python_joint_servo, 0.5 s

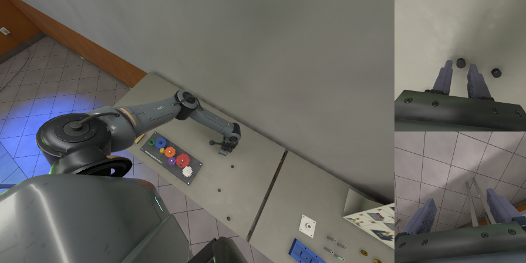R joints -37 90 -57 119 5 -28 88, 20 -440 95, 0 0 -100, 0 100 0, 94. L joints 56 16 -100 64 -58 -20 76, 450 109 41, 0 0 -100, 85 52 0, 31. Torso joints 622. Base. Head 54 69. Camera 193 45 929, 21 29 -93, 81 -59 0
right.servo_j([-0.646, 1.578, -1.001, 2.074, 0.086, -0.497, 1.534])
right.gripper.move(0.094)
left.servo_j([0.984, 0.287, -1.743, 1.118, -1.009, -0.354, 1.326])
left.gripper.move(0.031)
torso.move(0.622)
base.move(0.000, 0.000, 0.000)
head.move(0.944, 1.201)

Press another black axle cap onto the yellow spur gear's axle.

left.servo_j([0.956, 0.255, -1.755, 1.035, -0.964, -0.337, 1.278])
head.move(0.941, 1.201)
